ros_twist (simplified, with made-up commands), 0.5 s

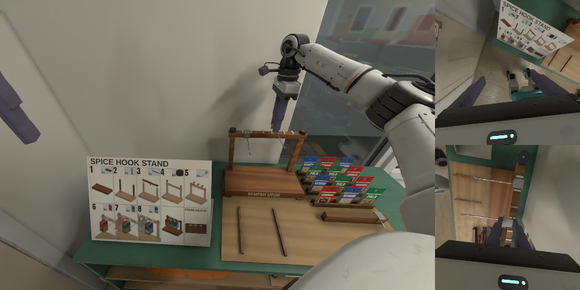R 498 -512 1089, -1 1 -100, 84 -54 -1, 28. L 414 151 1279, 0 0 -100, 0 -100 0, 128. Base. Head -30 36. Camera 146 -44 1380, 70 -41 -59, -50 -87 0

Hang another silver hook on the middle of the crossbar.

right_twist: {linear: {x: 0.044, y: 0.016, z: -0.014}, angular: {x: 0.00, y: 0.00, z: 0.00}}
right_gripper: {position: 0.018}
left_twist: {linear: {x: 0.000, y: 0.000, z: 0.000}, angular: {x: 0.00, y: 0.00, z: 0.00}}
left_gripper: {position: 0.128}
cmd_vel: {linear: {x: 0.000, y: 0.000}, angular: {z: 0.000}}
head: {pan: 0.00, tilt: 0.00}
